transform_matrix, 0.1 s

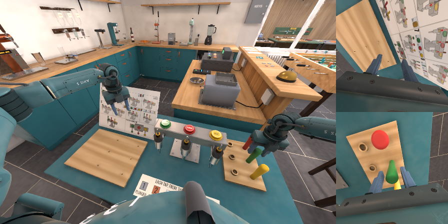R 472 -342 103, -1 0 -100, -10 -99 0, 46. L 523 349 210, -1 0 -100, 75 -67 0, 54. Base. Head 11 40. Camera 113 16 592, 75 15 -64, 19 -98 0
right matrix: 0.995 -0.100 -0.007 0.472 -0.100 -0.995 0.003 -0.342 -0.007 -0.002 -1.000 0.103; gripper: 0.046
left matrix: 0.666 0.746 -0.006 0.523 0.746 -0.666 0.000 0.349 -0.004 -0.004 -1.000 0.210; gripper: 0.054
base: 0.000 0.000 0.000
head: 0.193 0.700

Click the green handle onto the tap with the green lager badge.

right matrix: 0.995 -0.099 -0.004 0.472 -0.099 -0.995 0.003 -0.342 -0.004 -0.003 -1.000 0.094
